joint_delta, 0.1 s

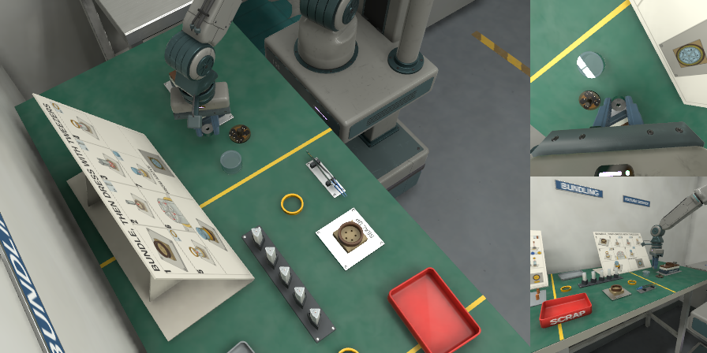R joints -19 13 -3 115 1 52 -47, 467 115 49, 0 0 -100, 88 -47 0, 25. Torso joints 345. Camera 697 757 980, -25 -44 -86, -83 56 -5

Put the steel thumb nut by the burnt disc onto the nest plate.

R541471538486490542233494
